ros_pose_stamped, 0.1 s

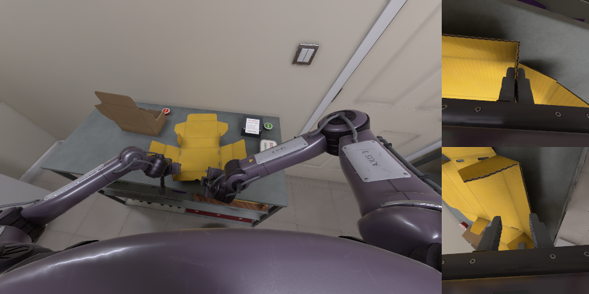R 395 58 89, 56 33 -76, -83 18 -53, 40. L 444 224 55, 37 0 -93, -1 100 0, 2. Base. Head -1 55. Camera 127 0 708, 57 -1 -82, -1 -100 0
right_pose: {position: {x: 0.3954, y: 0.0579, z: 0.0891}, orientation: {x: -0.636, y: 0.690, z: -0.075, w: 0.336}}
right_gripper: {position: 0.0395}
left_pose: {position: {x: 0.4444, y: 0.2242, z: 0.0554}, orientation: {x: -0.008, y: 0.982, z: -0.001, w: 0.186}}
left_gripper: {position: 0.0023}
base: {forward: 0.0000, left: 0.0000, turn_left: 0.000}
head: {pan: -0.015, tilt: 0.958}

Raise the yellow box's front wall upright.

right_pose: {position: {x: 0.3996, y: 0.0607, z: 0.0852}, orientation: {x: -0.676, y: 0.648, z: -0.093, w: 0.340}}
left_pose: {position: {x: 0.4515, y: 0.2240, z: 0.0560}, orientation: {x: -0.007, y: 0.995, z: 0.001, w: 0.104}}
left_gripper: {position: 0.0000}
base: {forward: 0.0000, left: 0.0001, turn_left: 0.000}
head: {pan: -0.013, tilt: 0.959}
